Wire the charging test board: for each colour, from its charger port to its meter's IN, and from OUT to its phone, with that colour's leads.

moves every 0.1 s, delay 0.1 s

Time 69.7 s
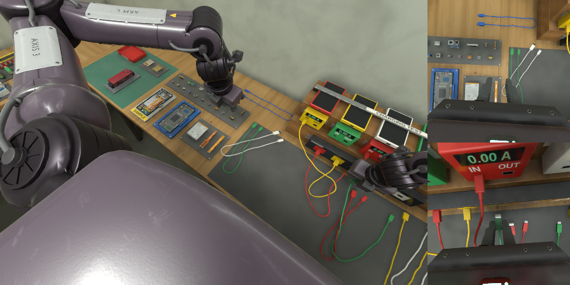C559 R622652306521594526577500436014e618556219 L514617359525593527574499433028e424539339

R500500499
hold
hold
hold
R502499500
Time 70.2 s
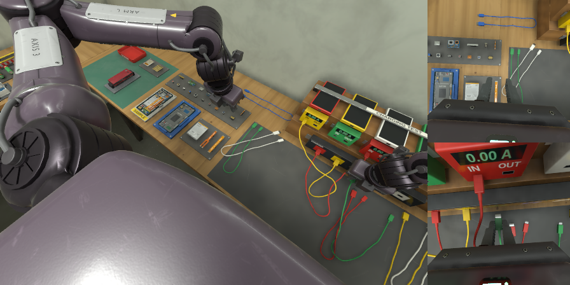C559 R623652306521594526577500436014e618556220 L514617359525593527574499433028e424539339

R504499502
R504499504
R504499504
R504499503
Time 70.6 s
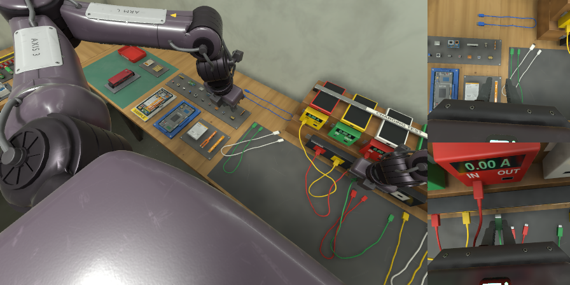C559 R624652307521594526577500436014e618557221 L514617359525593527574499433028e424539339

R503499502
R503499503
R503500503
R503499504e498499507
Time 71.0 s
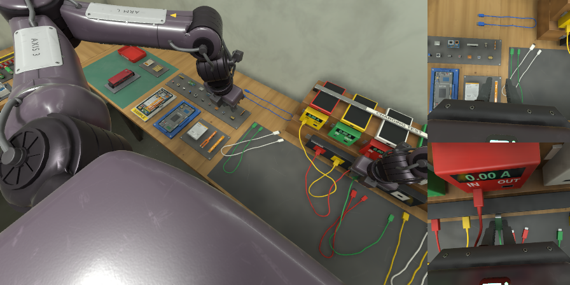C559 R626652309521594526577500436014e617557222 L514617359525593527574499433028e424539339

R504499505501500499500e498498507
R506499506
R507499506
R508499508
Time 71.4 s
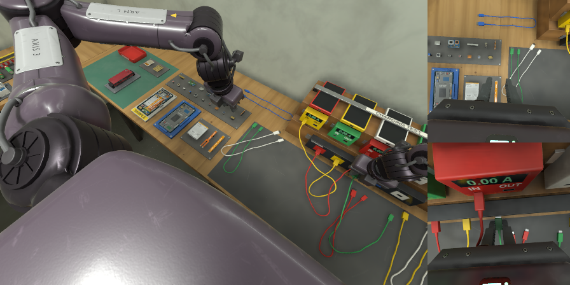C559 R627652310521594525577500437014e617556225 L515617359525593527574499433028e425539340

R509499509
hold
hold
R503499502502500499511
R500499499
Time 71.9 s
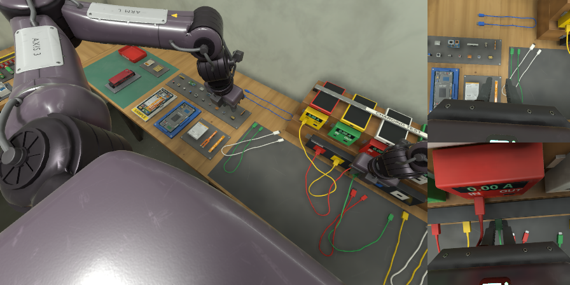C559 R628652312520595525577500437014e617557226 L515617360525593527574499433028e426539340

R500499498
R499497498
R498490496
R498480492
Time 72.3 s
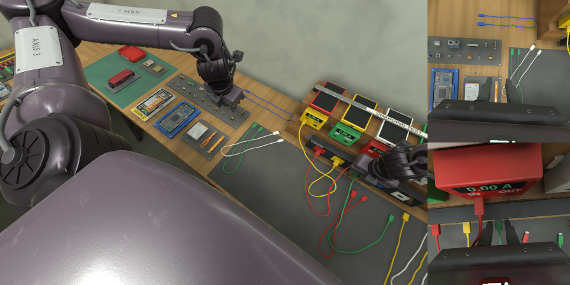C559 R627652310521594526577500437025e617556223 L514617359525593526574499433028e424539339

R500466487
R503456482e506478481
R509451475
R514455469500501500500
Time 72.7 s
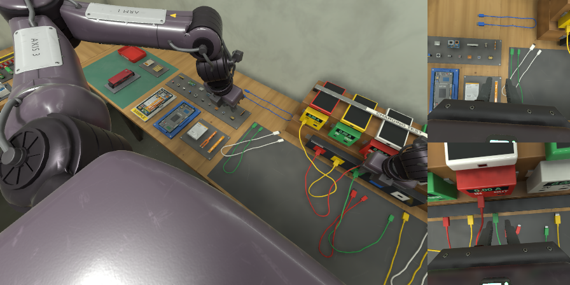C559 R627639306521594527577500437025e619550216 L514617359525593527574499433028e424539339

R522472461500501499500
R528493456500501499500
R529515457
R526531462501501500500e498509470
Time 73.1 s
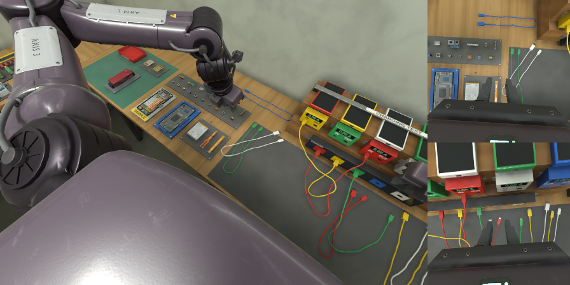C559 R637627290523594527577500436025e621546199 L514617359525593527574499433028e425539339

R521536470
R515532478
R508524486
R504515493
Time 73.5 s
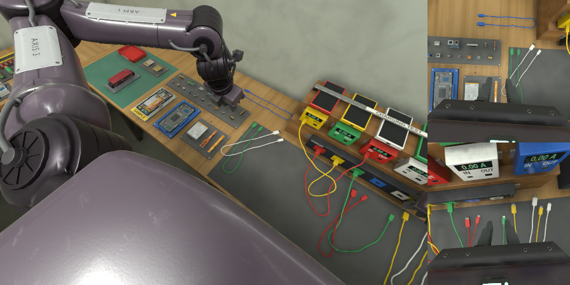C559 R646640277523593527576500435025e619549188 L514616359525593527574499433028e424539340

R501507497
hold
hold
hold
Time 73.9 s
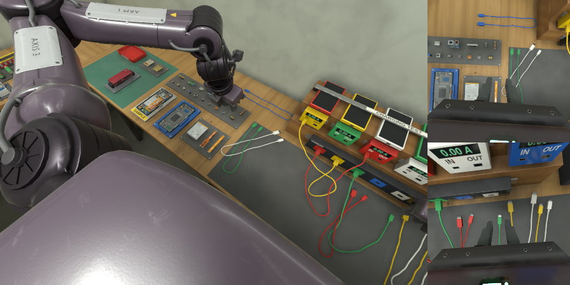C559 R647645275523593527576500435025e619551187 L514616359525593527574499433028e424539340

hold
hold
R499499500
hold
R499499500
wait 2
R500507500500502500500
R500516500499504500500
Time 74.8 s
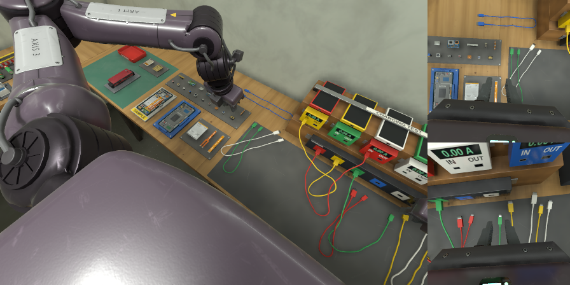C559 R647645275523593527576500435025e619551188 L514616359525593527574499433028e424539340

R501523499499505500500
R501525499499506500500
R500524500500504500500e501507515
R500520500500502500500
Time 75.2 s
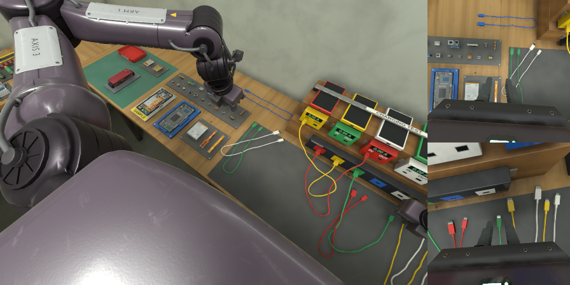C559 R648655275525594524570500429025e620554192 L514616359525593527574499433028e424539339

R500514499500501500500
R499509499
R499504499
hold
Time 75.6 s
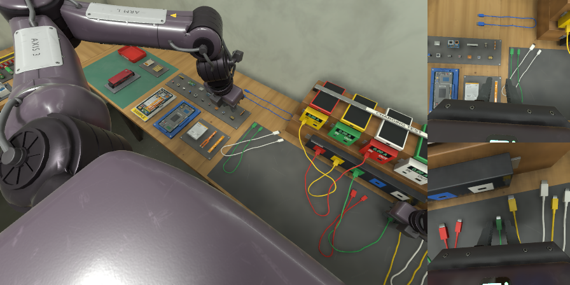C559 R648661276525594524570500428025e620557195 L514617359525593527574499433028e424539340

hold
R499501499500500500475
hold
hold
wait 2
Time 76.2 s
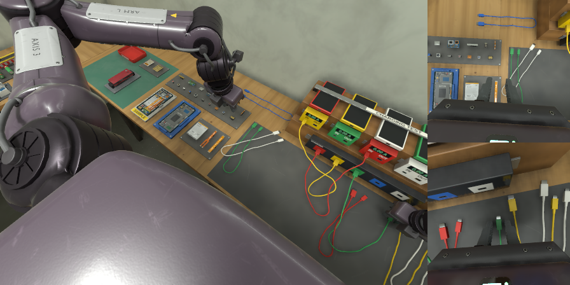C559 R648661276525594524570500428022e620557195 L514617359525593527574499433028e425539340

hold
hold
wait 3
R499491500
R497479502
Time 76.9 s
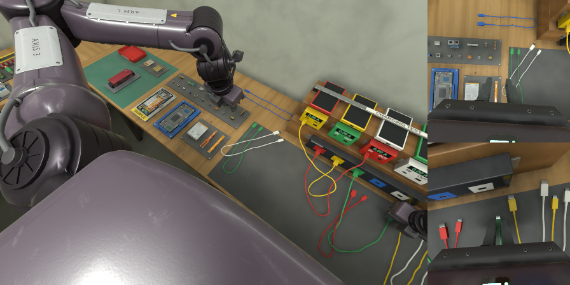C559 R648661276525594524569500428011e620557195 L515617359525593527574499433028e425539340

R490465510
R482458518500499500500
R476456526500498500500e502486517
R472459531499498500500e503485526
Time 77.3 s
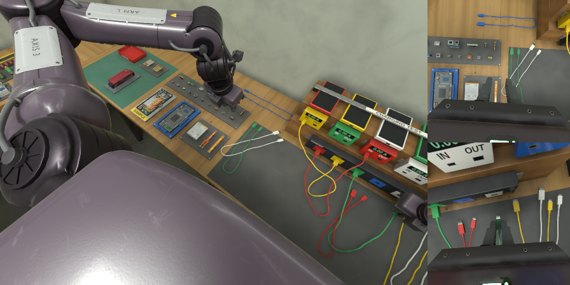C559 R644648280525594524570500429011e620553194 L514617359525593527574500433028e424539340

R468463535499498500500e501489533 L499500500
R466468538500498501500e500490538
R465472539500498501500e496489541
R465475540500498500500
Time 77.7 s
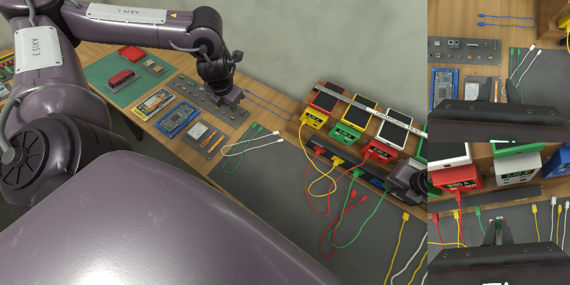C559 R631632295524594525572500431011e621547207 L514617359525593527574499433028e424539339

R463481542500497500500
R463487544500497500500
R464498545500497500500e481499551
R466508544501498500500e478503549
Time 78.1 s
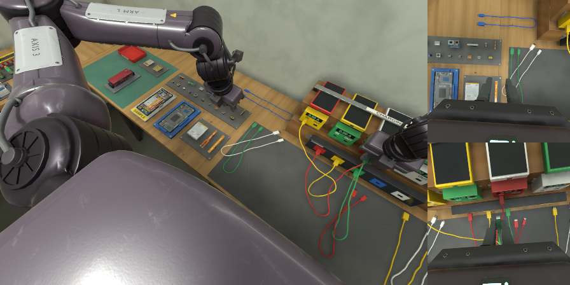C559 R615624314523594525575500434011e617544226 L514617359525593527574499433028e424539339

R475517537501498500500
R484522528
R494520517501499500500
R500516508
